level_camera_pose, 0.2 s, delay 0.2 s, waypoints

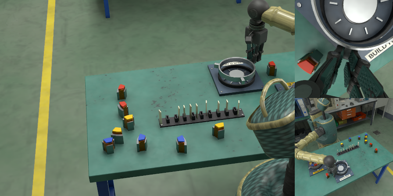R 393 1163 1750, 0 100 0, -61 0 79, 13. Base. Camera 1234, -4 61 79, 100 6 0
R598791688500600500439500579013 B500500500

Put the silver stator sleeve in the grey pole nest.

R598795688500600500438500579000
